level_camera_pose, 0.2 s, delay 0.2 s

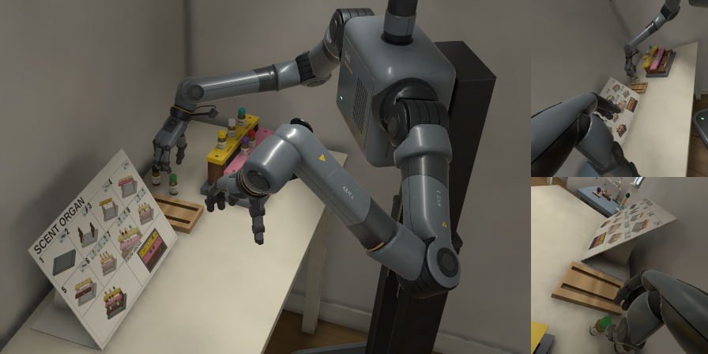R -221 1199 1676, 1 100 -1, -60 0 -80, 34, tips 17 21 124, 26 72 125, 6 72 125, -13 40 67. L -9 854 1026, -1 100 0, 53 1 -85, 96, tips 17 13 122, 29 -106 123, 6 -107 125, -18 -107 121. Base. Camera 1308, 2 59 81, 100 -4 0
R445800669501600499440500420034t500500500i500500500m500500500r500500500 L498714506499600500553501415096t500500500i500500500m500500500r500500500 B500500500

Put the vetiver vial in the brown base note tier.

R445801669500600500439500421035
